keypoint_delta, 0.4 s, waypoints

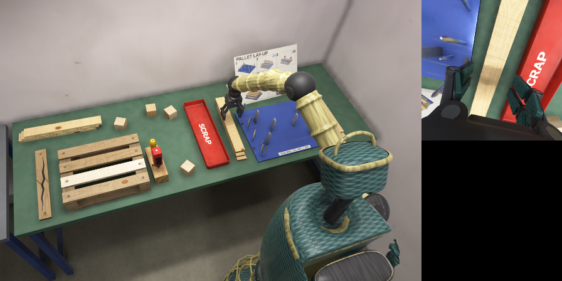R 219 1452 1234, 1 100 -1, -96 0 -28, 78. Base. Camera 1568, 6 81 58, 100 -7 0

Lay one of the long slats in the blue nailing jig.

R500565500500500502500500503
